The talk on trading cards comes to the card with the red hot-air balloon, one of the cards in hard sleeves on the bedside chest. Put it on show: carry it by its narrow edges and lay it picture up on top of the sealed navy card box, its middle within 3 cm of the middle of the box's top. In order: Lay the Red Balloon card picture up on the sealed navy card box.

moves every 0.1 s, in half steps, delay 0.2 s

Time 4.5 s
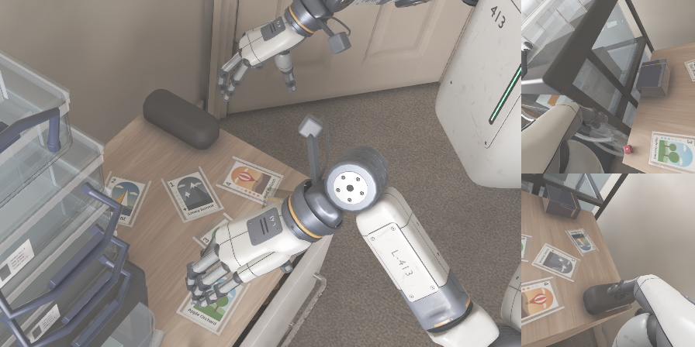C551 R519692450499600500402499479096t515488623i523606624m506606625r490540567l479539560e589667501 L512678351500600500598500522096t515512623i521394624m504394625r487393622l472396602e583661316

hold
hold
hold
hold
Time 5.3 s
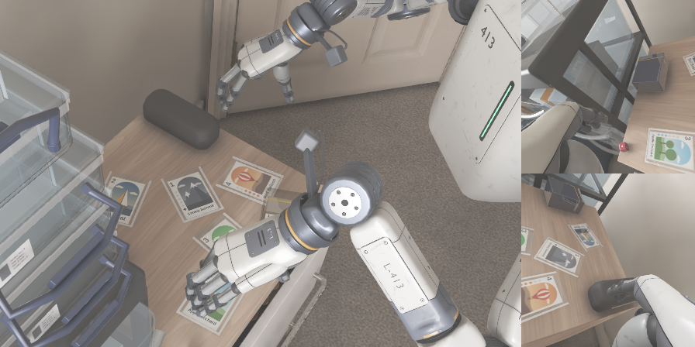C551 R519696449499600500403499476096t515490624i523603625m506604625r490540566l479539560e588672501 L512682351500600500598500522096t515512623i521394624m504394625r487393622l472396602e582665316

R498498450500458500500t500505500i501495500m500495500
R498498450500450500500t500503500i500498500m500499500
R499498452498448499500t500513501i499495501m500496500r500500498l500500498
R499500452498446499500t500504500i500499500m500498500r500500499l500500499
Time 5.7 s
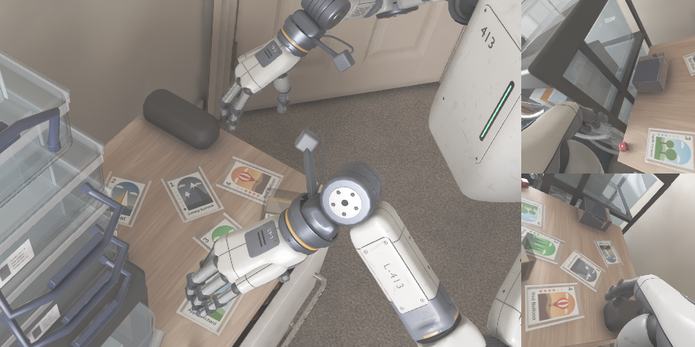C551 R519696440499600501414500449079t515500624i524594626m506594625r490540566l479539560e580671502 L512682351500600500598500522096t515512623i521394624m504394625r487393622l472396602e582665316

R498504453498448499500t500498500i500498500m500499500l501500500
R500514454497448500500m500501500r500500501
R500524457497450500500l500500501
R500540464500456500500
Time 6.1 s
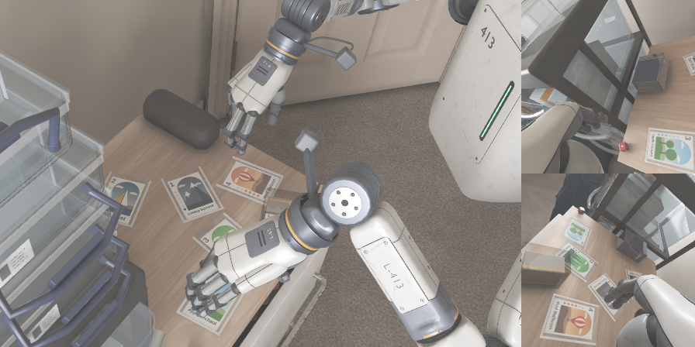C551 R519697429500600500440500420075t515502625i524592626m506592625r490540566l479539559e571669500 L512682351500600500598500522096t515512623i521394624m504394625r487393622l472396602e582665316

R500550474500468500500
R500546487500482500500
R501536496
R500520500
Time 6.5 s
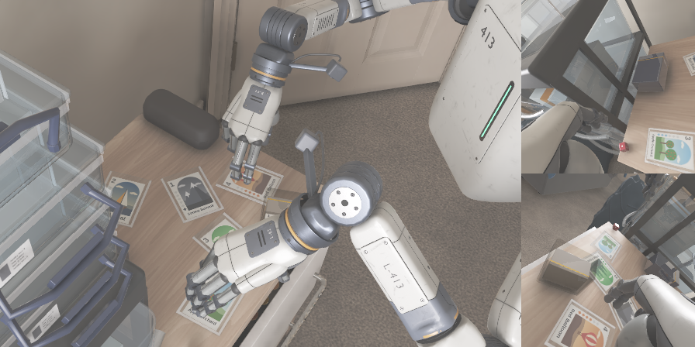C551 R518706424500600500461501408076t515501625i524592626m506592625r490540566l478539560e568672496 L512682351500600500598500522096t515512623i521394624m504394625r487393622l472396602e582665316

hold
R500500500
hold
R500502500
R497516498
R495530496
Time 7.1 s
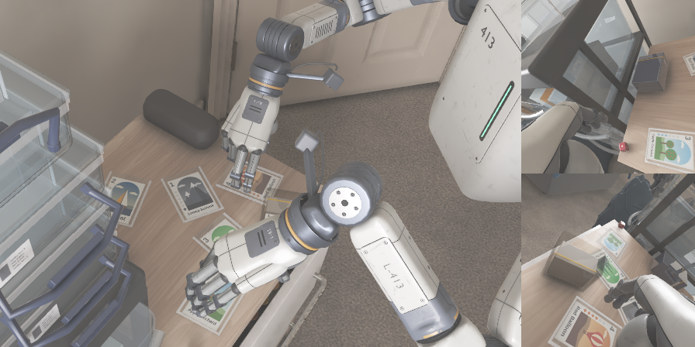C551 R518709424500600500462500408076t515501625i524592626m506592625r490540566l478539560e569672496 L512682351500600500598500522096t515512623i521394624m504394625r487393622l472396602e582665316

R496532499
R497528500
R500524500
R501518498
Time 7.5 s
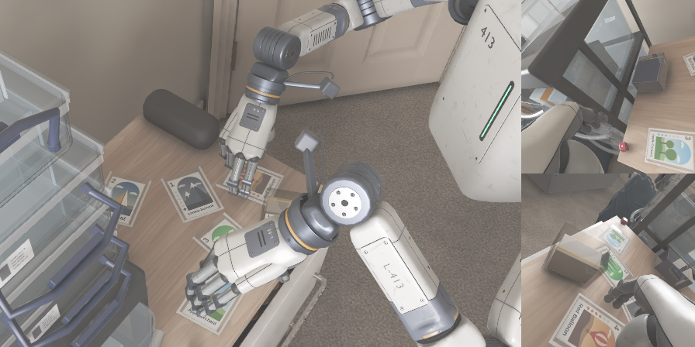C551 R517715424500600501462501408076t515501625i524592626m506592625r490540566l478539560e570674495 L512682351500600500598500522096t515512623i521394624m504394625r487393622l472396602e582665316

R500510500500502500500
Rm500502501
R500508503501500498500m500503501
hold
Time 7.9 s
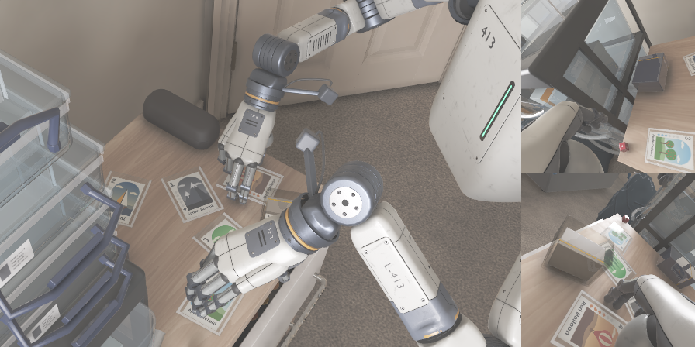C551 R517717423499600499461499408076t515501625i524592626m506591625r490540566l478539560e571674494 L512682351500600500598500522096t515512623i521394624m504394625r487393622l472396602e582665316

Rm500504501
Rt500505500i500496500m500495501
Rt500511500i500490500m500488501
Rt500511500i500490500
Rt500511500i500490500m500489500
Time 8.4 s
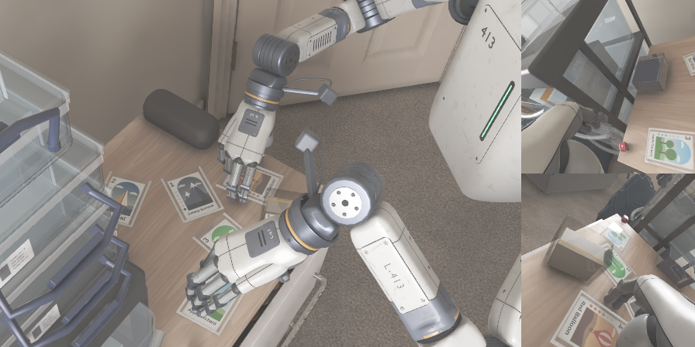C551 R517716423499600499461499408070t515503625i523588626m507589625r490540566l478539560e571674495 L512682351500600500598500522096t515512623i521394624m504394625r487393622l472396602e582665316

Rt500505500i500499500m500498500
Rt501512500i500496500m500495499r500500497l501500498
Rt501519498i499493499m500491498
Rt501520498r500500497l501500497
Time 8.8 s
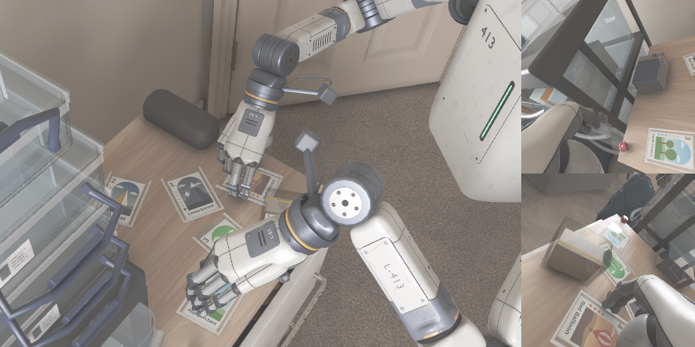C551 R517716423499600499461499408058t515509625i524582626m507584625r490540566l478539559e570674495 L512682351500600500598500522096t515512623i521394624m504394625r487393622l472396602e582665316

Rr500500497l501500497
R503506502r500500497
R503502502r500500497l500500498
Rr500500497l500500498
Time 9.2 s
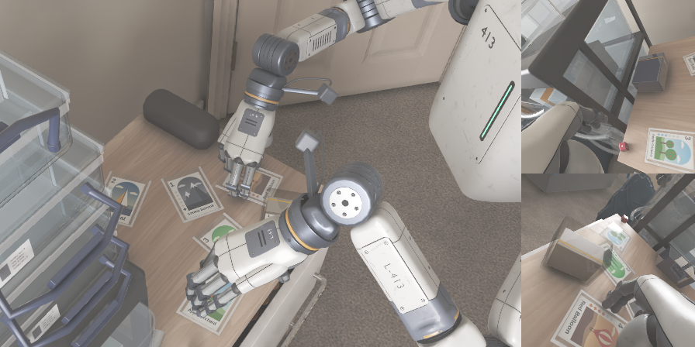C551 R517716423499600499461499408058t515510625i523581625m507584625r490540562l479539556e570674495 L512682351500600500598500522096t515512623i521394624m504394625r487393622l472396602e582665316

hold
Rr500501497l500501498
hold
hold
R500496500r500501499l500501498
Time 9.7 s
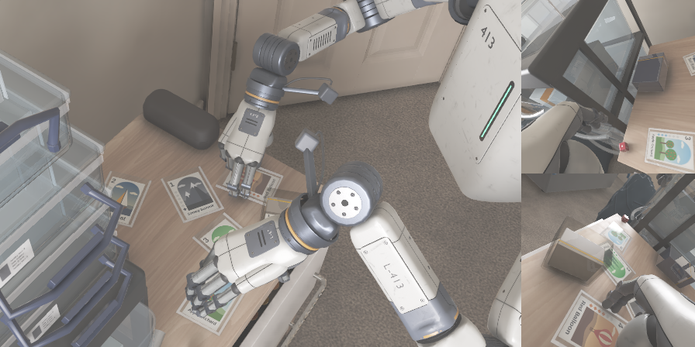C551 R517716423500600499461499408057t514510625i523581625m507584625r490540558l478540553e571674495 L512682351500600500598500522096t515512623i521394624m504394625r487393622l472396602e582665316

R500488500
R499472502e496498499
R499456502r499502499
R500438500
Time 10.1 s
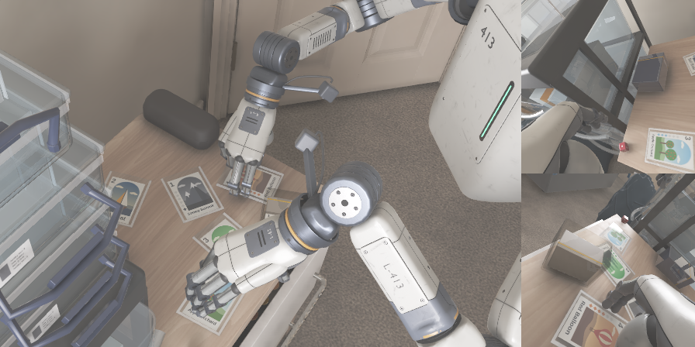C551 R517714423500600500461500408057t514510625i523581625m507584625r490541557l478541551e570674495 L512682351500600500598500522096t515512623i521394624m504394625r487393622l472396602e582665316

R500430500
R499436502
R500450500
R500472500
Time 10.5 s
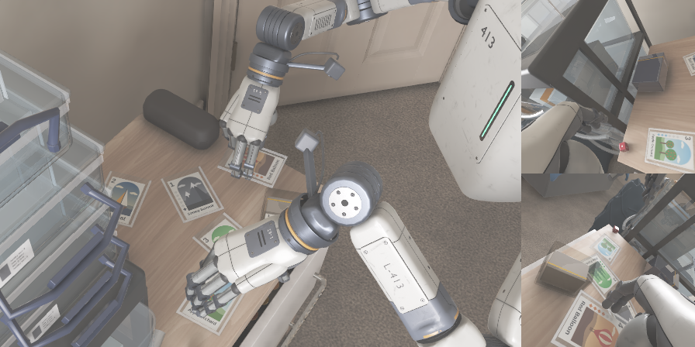C551 R517700423500600500461500408057t514510625i523581625m507584625r490543556l478541551e565671496 L512682351500600500598500522096t515512623i521394624m504394625r487393622l472396602e582665316

hold
hold
hold
R481496485500504500500
R462492468500508500500
